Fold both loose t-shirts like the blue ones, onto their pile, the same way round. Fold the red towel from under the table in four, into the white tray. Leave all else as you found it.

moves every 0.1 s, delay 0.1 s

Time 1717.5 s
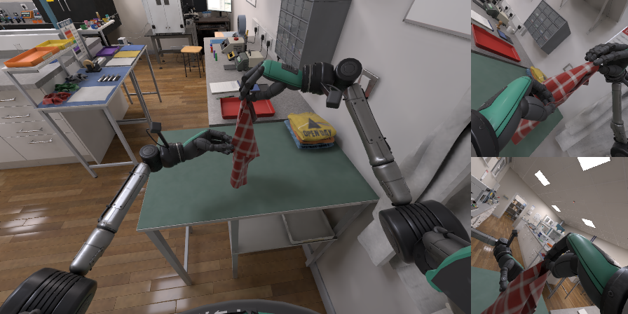C545 R511556363431571515431429515000t513546622i519556626m504554626r488548622l473550609e586582288 L499592357597507476476500403000t515458624i521443625m504443625r487446621l472444609e431594262 E492545

Lt500496500i500505500m500505500r500505500l500505500
Lt500494499i500507499m500506499r500504500l500504500
Li500507499m500506500
Lt500498499i500508498m500506499
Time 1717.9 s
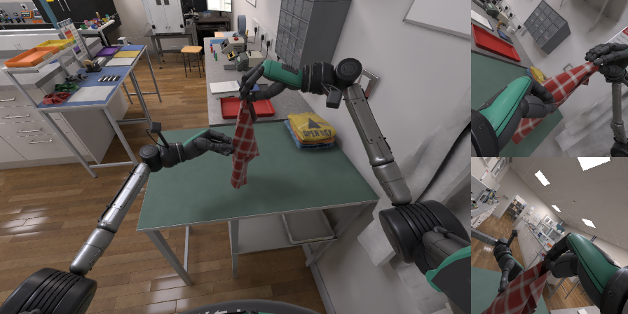C545 R511556363431571515431429515000t513546622i519556626m504554626r488548622l473550609e586582288 L499592357597507476476500403000t515459626i521446626m504448626r487452622l472450609e431594262 E492545

Lt501488496m501503498
Lt502476491i498513495m501506496
Lt504466485i498517492m501508495
hold
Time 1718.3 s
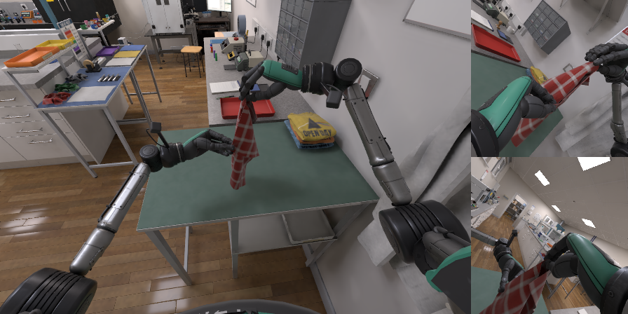C545 R511556363431571515431429515000t513546622i519556626m504554626r488548622l473550609e586582288 L499592357597507476476500403000t514458625i521448626m504449626r487453622l472451609e431594262 E492545

hold
hold
hold
hold
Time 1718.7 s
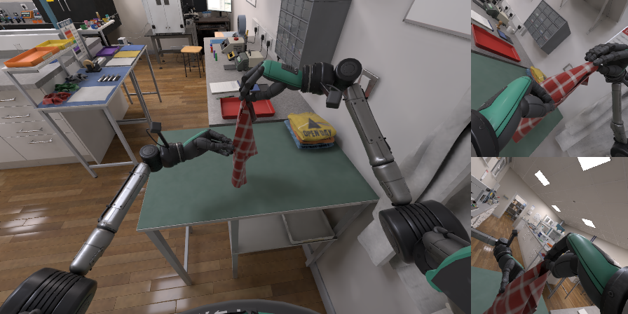C545 R511556363431571515431429515000t513546622i519556626m504554626r488548622l473550609e586582288 L499592357597507476476500403000t513456625i517447626m504450626r487453622l472451609e431594262 E492545

hold
hold
hold
hold
